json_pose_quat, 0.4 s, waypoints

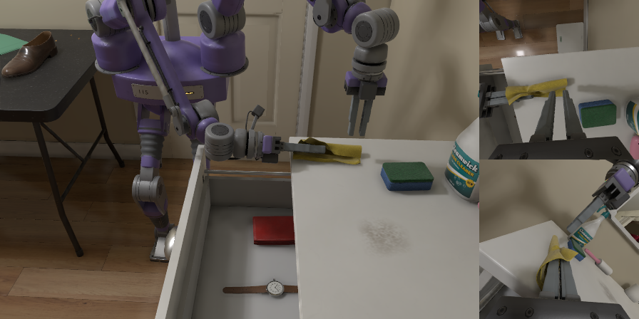R 425 450 226, -5 99 -9, 78 9 61, 2. L 414 532 276, 0 0 -100, -1 100 0, 14. Camera 1269 314 797, -81 -5 -58, -6 100 -1
{"right": {"position": [0.425, 0.450, 0.226], "rotation": [0.311, -0.307, -0.671, -0.599], "gripper": 0.002}, "left": {"position": [0.414, 0.532, 0.276], "rotation": [0.001, -0.007, 1.000, 0.000], "gripper": 0.014}}

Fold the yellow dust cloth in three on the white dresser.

{"right": {"position": [0.422, 0.451, 0.227], "rotation": [0.153, -0.127, -0.732, -0.651], "gripper": 0.001}}
